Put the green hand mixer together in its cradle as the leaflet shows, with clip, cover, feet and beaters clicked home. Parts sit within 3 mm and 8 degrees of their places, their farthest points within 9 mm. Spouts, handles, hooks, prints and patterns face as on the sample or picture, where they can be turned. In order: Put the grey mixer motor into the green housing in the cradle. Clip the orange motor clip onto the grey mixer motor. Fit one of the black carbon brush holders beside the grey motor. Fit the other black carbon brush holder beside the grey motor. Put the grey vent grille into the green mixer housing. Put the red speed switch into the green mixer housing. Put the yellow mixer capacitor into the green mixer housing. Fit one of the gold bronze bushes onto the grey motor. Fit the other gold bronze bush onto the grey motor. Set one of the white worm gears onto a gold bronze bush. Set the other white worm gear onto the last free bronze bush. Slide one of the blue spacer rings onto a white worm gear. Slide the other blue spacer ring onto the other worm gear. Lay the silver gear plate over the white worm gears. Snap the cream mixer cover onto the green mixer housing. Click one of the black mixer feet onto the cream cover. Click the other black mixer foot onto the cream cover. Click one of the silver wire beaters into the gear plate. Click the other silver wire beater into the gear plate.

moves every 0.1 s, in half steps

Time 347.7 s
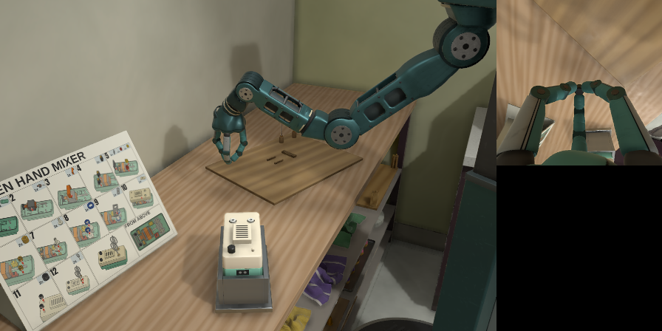C526 R485642550497600503580505440011t500486652i511507652m487507652e561612528

R509478389498502498500
R509480387
R509478387
R511480387500500500500
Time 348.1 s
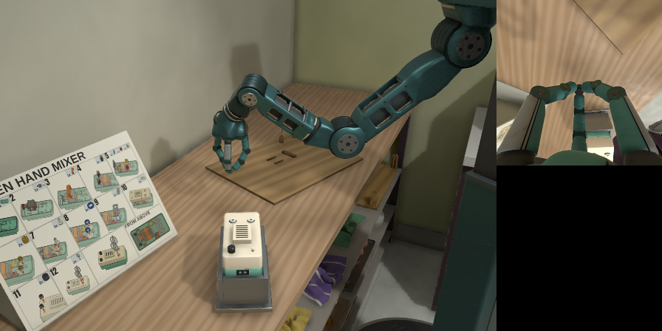C526 R487638526497600503579504439011t500486652i511507652m487507652e560613516

R511482387
R513484387500502500500
R515484389
R515484387
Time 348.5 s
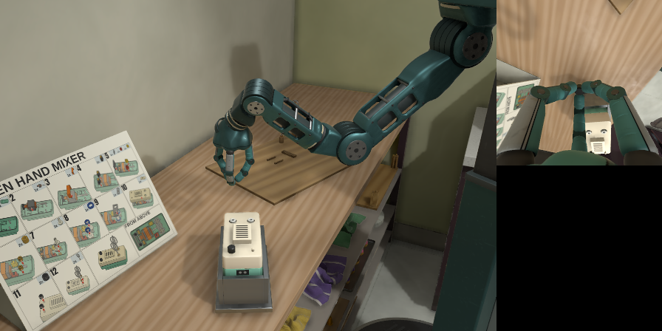C526 R490634503497600503579505438011t500486652i511507652m487507652e561611504

R515486387
R515488387
R515490387498502500500
R515490387
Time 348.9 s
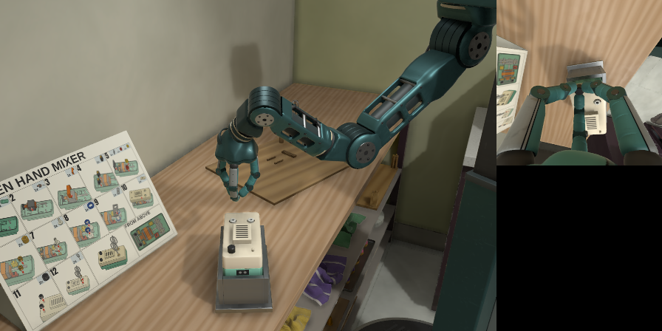C526 R493632479497600503578504438011t500486652i511507652m487507652e561607491

R517492387
R521494388
R523494388
R527494390500500500500
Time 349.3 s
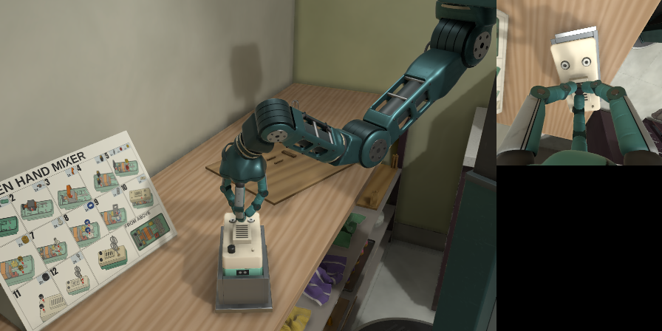C526 R496631459497600503578504438011t500486652i511507652m487507652e563599477

R531498396502500502500
R525508428
R514516463
R503520490
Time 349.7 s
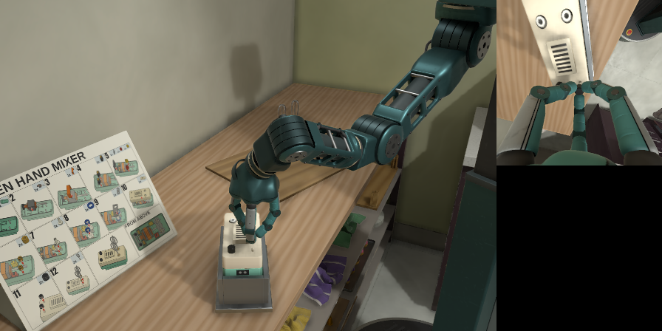C526 R502631440496600504578506438011t500486652i511507652m487507652e565593468

R500518500
R500512502
Rm510493495
R500500500m510493495
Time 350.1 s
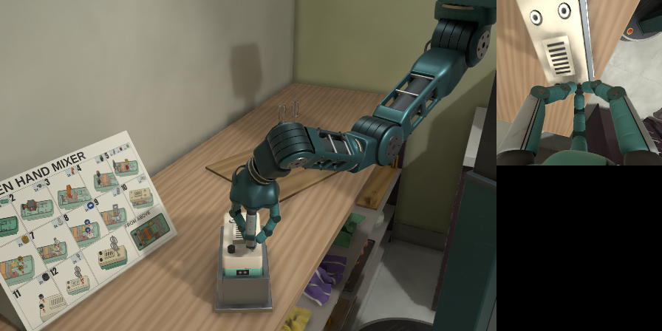C526 R502634440496600504578505438011t500486652i511507652m487507652e566594469

Rm510493495
R500500502m510493494
R500506502i490495495m510493494
R500512500498500500500m510493494
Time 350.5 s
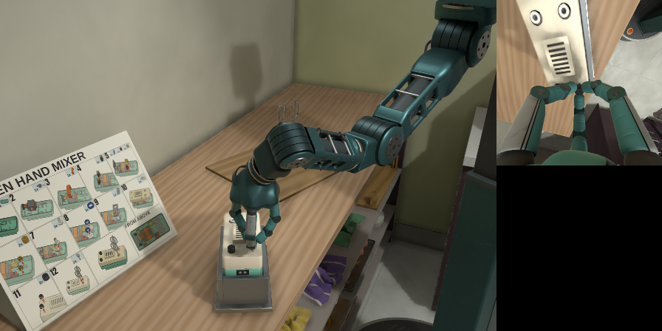C526 R502635440496600504578505438011t500486652i511507652m487507652e566594469

R500516500m510493494
R500516500m510493494
R500512502m510493494
Rm509493494
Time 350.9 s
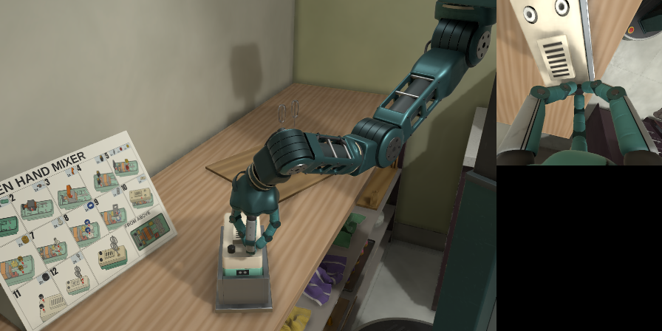C526 R502638440496600503578505438011t500487652i512507652m488507652e566596469

Rm509493494
R500498500m510493494
Rt500506497i492496496m507495496
Rt500502499i497499499m503498499
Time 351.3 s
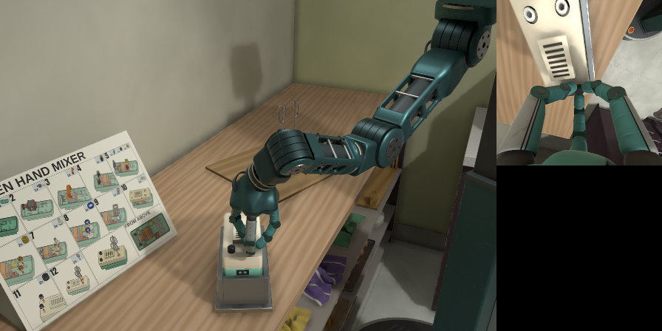C526 R502638440496600503578505438011t500486652i512507652m487507652e566596469

Rt500499500i501500500m499500500
Rt500499500i501501500m499501500
Rt500498500i502501500m498501500
hold
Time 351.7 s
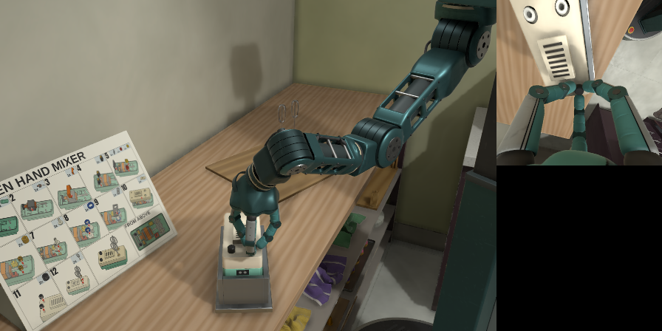C526 R502638440496600503578505438016t500484652i514508653m485508652e566596469

hold
Rt500499500i502501500
Rt500499500
Rt500498500
hold
Rm499500500
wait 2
R500492500
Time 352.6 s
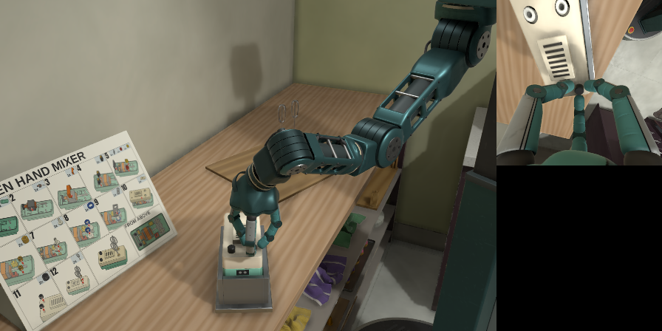C526 R502638440496600503578505438020t500482652i516509653m484509652e566596469

R500484500
R500482500496500496500
R498486500493500492500
hold
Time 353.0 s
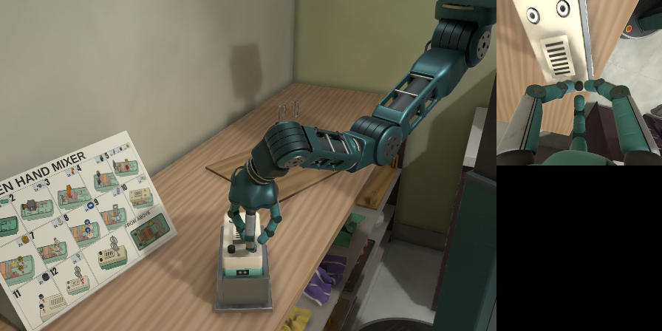C526 R502635440498600501578503438020t500482652i516509653m484509652e565594470

hold
R502500498500500498500
Rt500504500i495497499m504498500
R500498500i495497499
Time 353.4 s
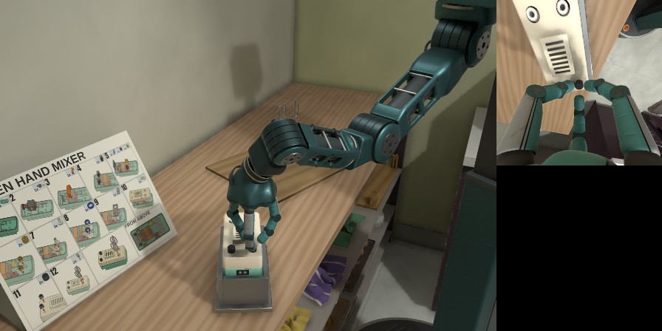C526 R501634439500600500578500438018t500482652i515509653m485509652e564593470

Rt500504500i495497500
Rt500504500i496498500m504498500
Rt500504500i496498500m504498500
Rt500504500i496498500m504498500
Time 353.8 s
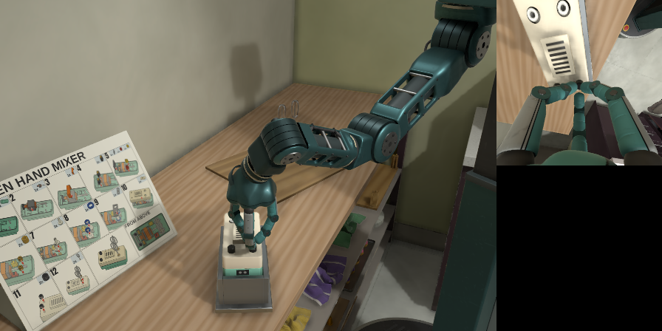C526 R501634440500600500578500438007t500488652i509505652m489506652e564593470

Rt500504500i496498500m504498500
Rt500504500i496498500m504498500
Rt500504500i496498500m504498500
Ri498499499
